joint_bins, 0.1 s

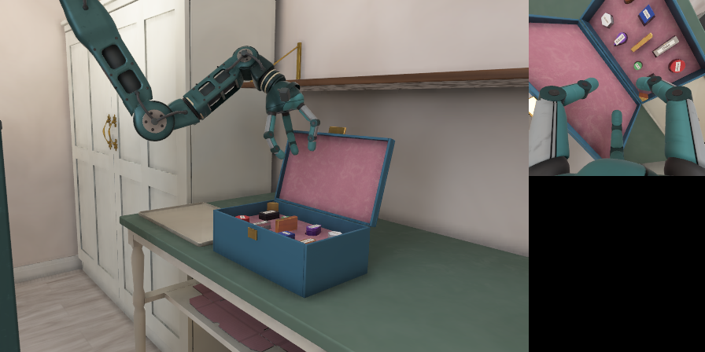R joints 16 22 107 -37 -84 -144, 518 -225 251, 16 -24 -96, -42 86 -29, 65, tips 0 -40 152, 36 21 153, -35 20 152. Torso joints 719. Base. Camera -91 -983 349, 56 81 -17, 83 -56 2

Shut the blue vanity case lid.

132 142 123 138 120 121 96 128 131 128 126 127 128 130 126 128 128 128 128 128
